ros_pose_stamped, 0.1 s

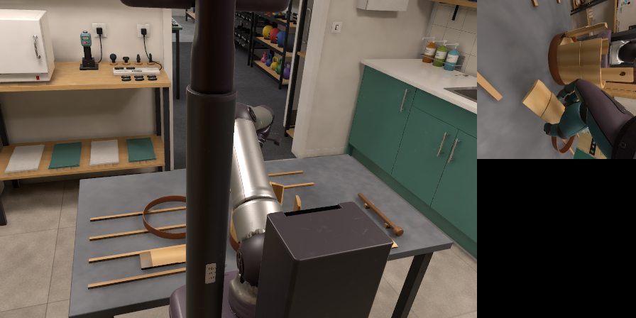R 576 -121 70, 14 55 -83, -98 -5 -20, 35, tips 16 12 125, 14 81 125, 6 45 63, -10 43 56, -22 42 51. Base. Camera -422 251 729, 83 -30 -47, -31 -95 7
pose: {position: {x: 0.5758, y: -0.1209, z: 0.0699}, orientation: {x: -0.712, y: 0.637, z: 0.138, w: 0.261}}
gripper: {position: 0.0354}
thumb: {thumb_x: 0.0156, thumb_y: 0.0124, thumb_z: 0.1248}
index: {index_x: 0.0145, index_y: 0.0811, index_z: 0.1254}
middle: {middle_x: 0.0062, middle_y: 0.0447, middle_z: 0.0628}
ring: {ring_x: -0.0102, ring_y: 0.0425, ring_z: 0.0559}
little: {little_x: -0.0217, little_y: 0.0415, little_z: 0.0511}
base: {forward: 0.0000, left: 0.0000, turn_left: 0.000}

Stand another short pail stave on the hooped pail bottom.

pose: {position: {x: 0.5768, y: -0.1387, z: 0.0897}, orientation: {x: -0.719, y: 0.580, z: 0.135, w: 0.359}}
gripper: {position: 0.0202}
thumb: {thumb_x: 0.0163, thumb_y: 0.0254, thumb_z: 0.1238}
index: {index_x: 0.0160, index_y: 0.0685, index_z: 0.1243}
middle: {middle_x: 0.0062, middle_y: 0.0447, middle_z: 0.0627}
ring: {ring_x: -0.0105, ring_y: 0.0430, ring_z: 0.0557}
little: {little_x: -0.0213, little_y: 0.0414, little_z: 0.0517}
base: {forward: 0.0000, left: -0.0001, turn_left: 0.000}
